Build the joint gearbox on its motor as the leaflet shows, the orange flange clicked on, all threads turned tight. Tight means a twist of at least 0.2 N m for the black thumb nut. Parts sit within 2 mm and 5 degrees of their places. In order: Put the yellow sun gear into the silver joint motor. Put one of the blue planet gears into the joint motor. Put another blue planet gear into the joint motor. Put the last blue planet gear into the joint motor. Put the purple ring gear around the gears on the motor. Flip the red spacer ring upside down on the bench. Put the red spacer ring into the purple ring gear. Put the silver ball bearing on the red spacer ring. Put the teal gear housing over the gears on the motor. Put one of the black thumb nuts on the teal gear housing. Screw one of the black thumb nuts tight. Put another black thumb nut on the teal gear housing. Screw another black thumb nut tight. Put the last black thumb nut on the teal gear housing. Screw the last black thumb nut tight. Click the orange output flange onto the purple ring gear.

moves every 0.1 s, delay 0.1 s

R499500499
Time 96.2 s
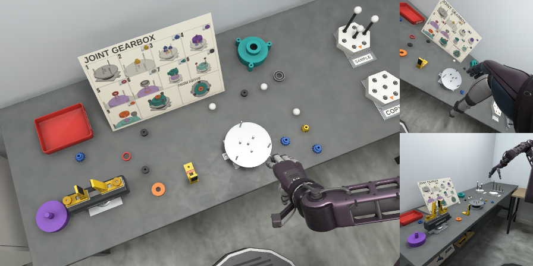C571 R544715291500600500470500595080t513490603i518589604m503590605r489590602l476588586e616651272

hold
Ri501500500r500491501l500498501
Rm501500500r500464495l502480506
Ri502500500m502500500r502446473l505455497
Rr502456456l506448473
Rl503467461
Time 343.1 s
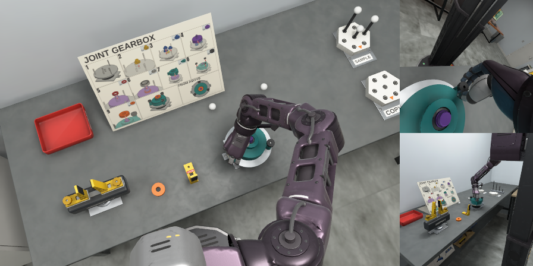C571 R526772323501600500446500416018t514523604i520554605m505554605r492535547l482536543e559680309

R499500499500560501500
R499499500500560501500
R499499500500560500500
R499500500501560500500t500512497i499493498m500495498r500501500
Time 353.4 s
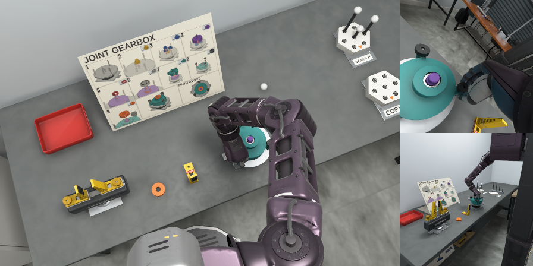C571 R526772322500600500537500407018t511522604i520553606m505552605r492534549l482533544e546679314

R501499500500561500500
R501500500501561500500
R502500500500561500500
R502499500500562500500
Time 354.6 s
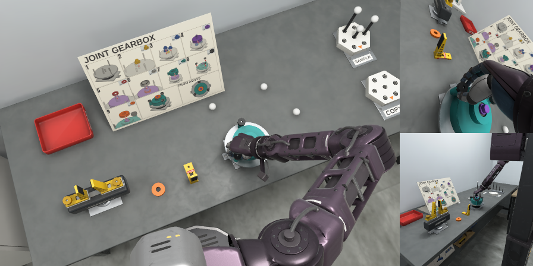C571 R526772323499600500413499550020t512521604i520554606m505553605r492535548l482535543e581673299

R500500498500447499500t501495500i500507500m500507500r500500503l501499503
R502500499500441499500t500497500i500505500
R501500499500440500500t500501500i500502500m500503500r500501505l500501504
R499499500500440500500r500500504l500500504
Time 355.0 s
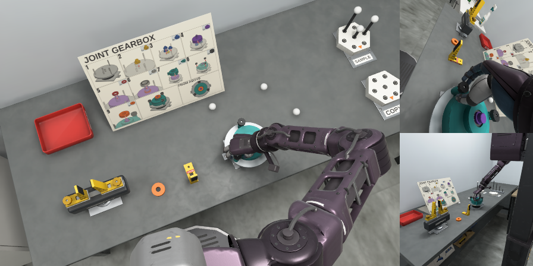C571 R526772322501600500400501497032t513516604i520561606m505560605r492534550l482533545e579677298

R498499500500439500500r500499504
R498499500499440500500
R498499500499439499500l500500501
R499499499500439499500r500500501
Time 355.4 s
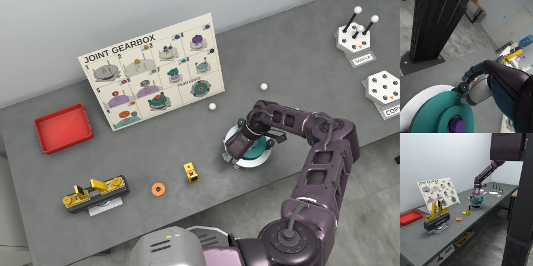C571 R526772322499600500435500424031t513518604i520561606m505561605r492533555l482533549e566681306

R499499499500439499500e459496519
R499499500500439499500
R499499501500439499500e466491514
R499499499500440499500
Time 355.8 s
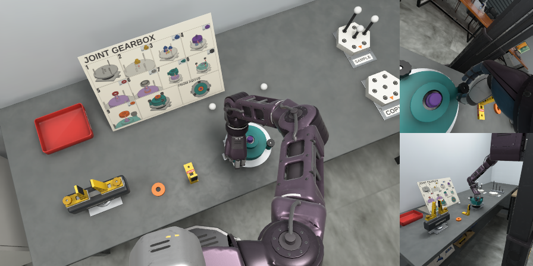C571 R526772322500600500514500401030t513518604i520561606m505561605r492533555l482533550e550680313

R499499499500440500500
R499500499500440500500
R499500499501439500500
R499499499501439500500
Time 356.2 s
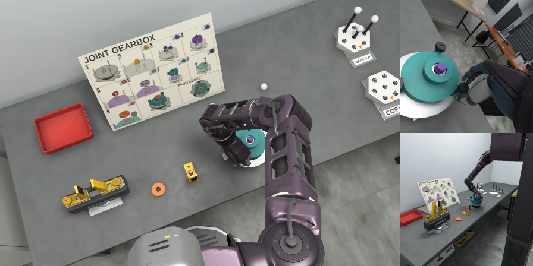C571 R526772323500600500582500443030t513518604i520561606m505561605r492533555l482533550e541677316

R499499499500440499500
R499499499500440499500t500504500i500494500m500495500
R499500499500440500500
R499500498500445500500t500504500i500493499m500495500e513498499
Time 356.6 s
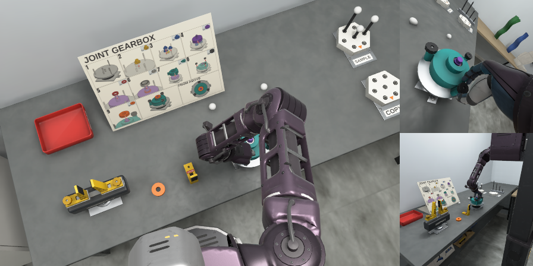C571 R526772323500600500597500525029t513518604i520560606m505560605r492533555l482533550e538672318

R499499498500464500500t499499500i500493499m500495500
R500500499501485500500i500499500m500495500
Rm500495500
Rm500495500
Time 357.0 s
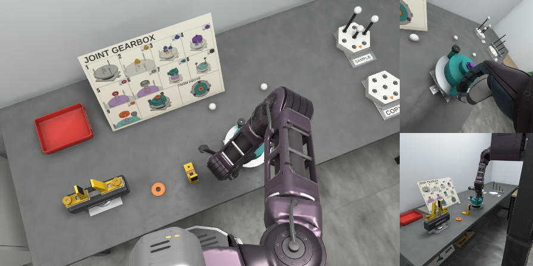C571 R526772322500600500571500571022t513519604i520555606m505553605r492533555l482533550e541672318

R498499499t500505499i500496499m500498499
R499499499500513500500t501512498i499493498m500495497r500500498l501500499
R499500499500535500500t502520494i499489496m500491495l501500498
R499500499500553500500t503527490i498485494m500487493r500500497
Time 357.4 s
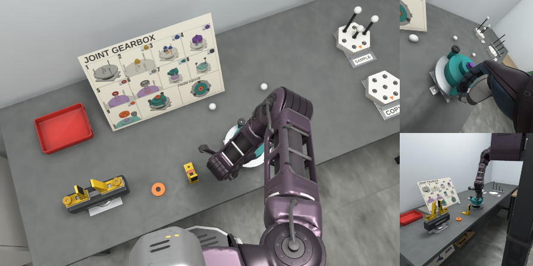C571 R526772323500600500575500567020t512521604i520554606m505552606r492533555l482533550e541672318

R499499499500559500500t504524492i498487496m499488495l500500498
R499499499500561500500t505526491i498487496m499487494r500500498l500500498e501508496
R499499500500561500500t505527490i497486495m499486493r500500498e499505498
R499500500500561500500t505527489r500500498l500500498
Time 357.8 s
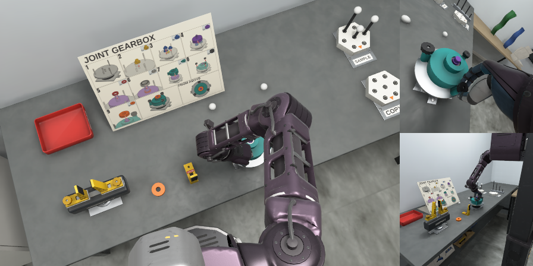C571 R526772322500600500600500497017t511522604i520553605m505552605r492533552l482533547e541676316

R499499500501561500500r500500498e505503498
R499499500501561500500r500500498l500501498
R500499501501562500500
R500499501500562500500
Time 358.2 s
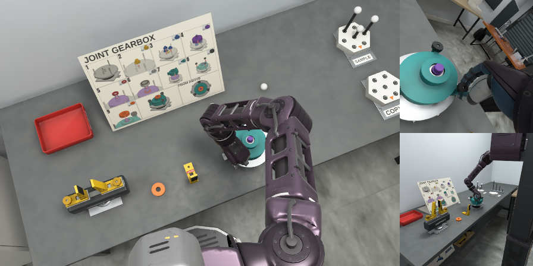C571 R526772322500600500565500424017t511522604i519553605m506552605r492533550l482533545e543678315

R501500501500560500500t506527489r500501499l500501499
R501500501500560500500
R501499500501562500500
R502499500501562500500
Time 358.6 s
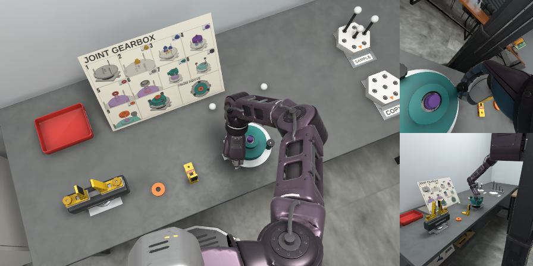C571 R526772322500600499487499401017t512522604i519553605m506552605r492534549l482535544e553680311

R502500500500561500500i498485494r499501499l500500499
R502500500500561500500
R502499499501560500500
R502499499501561500500
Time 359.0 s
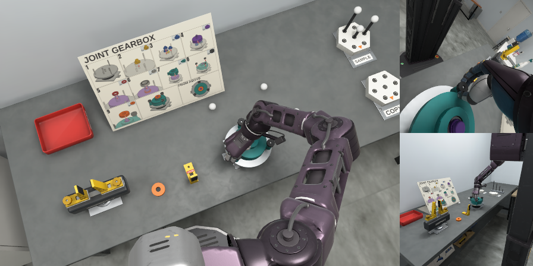C571 R525772323500600500417500444017t512522604i519553605m506552605r491535548l482535543e569679304

R502500498500561500500
R501500498500562501500t503514496i499492497m499493497
R500499498501561501500t499500500i500499500m500499500e507488500
R501499497t500498500i500502500m500502500
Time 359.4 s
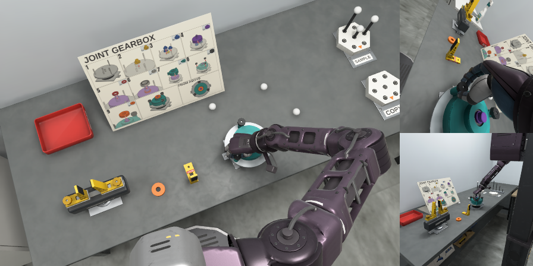C571 R526773323500600500403500524018t512522604i519554605m506552605r491535547l482535543e580675298

R501500498500495499500t500497500i500505500m500504500
R500500498500461499500t501495500i500506500m500507499r500500502l500500501
R501500499500448499500t501495500i500505500m500508499l501498504
R501500499500445500500t501499500m500505500r500499505l500499503
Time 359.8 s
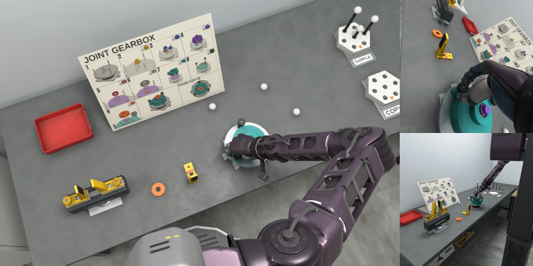C571 R526772323500600500405500532026t512518604i520558605m506557605r491535548l482535543e581674298

R500499499499445500500r500499503l501498503
R498499499499445500500m499499501r500500502l500499504
R498499500500445500500r500500502
R498499500500445500500
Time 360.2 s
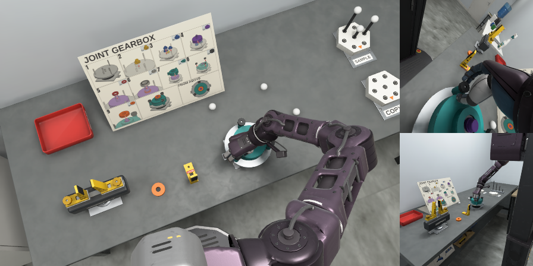C571 R526773322500600500410500457031t513517604i520561605m506562605r491534552l482532547e573679301

R499499499500445499500r500500502
R498499499500445499500r500500502
R498499500500445499500
R498499500500446499500l501500501e463494517
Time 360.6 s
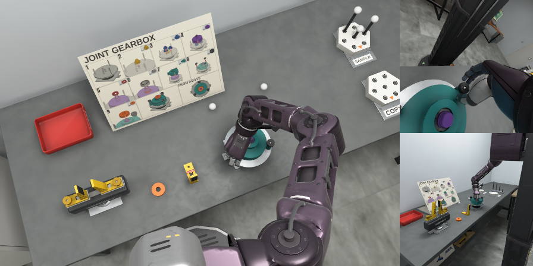C571 R526773322499600500464500407031t513517604i520561605m505561606r491534554l482532549e559681309

R499499500501445499500
R499499500501445499500
R499499499500445499500
R499499499500445500500
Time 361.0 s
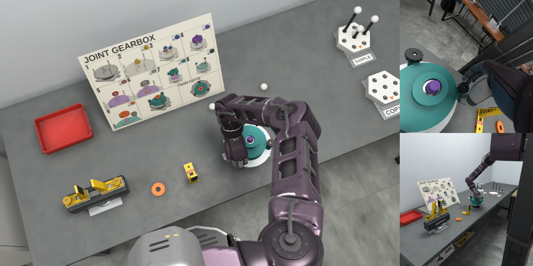C571 R526772323500600500538500408031t513517604i520561605m505561606r491534555l482532550e546679314

R499499499500445500500
R499499499500446499500t500504501i500495500m500494500e485488507
R499500499500445499500
R499500499500457500500t500504500i500495500m500494499
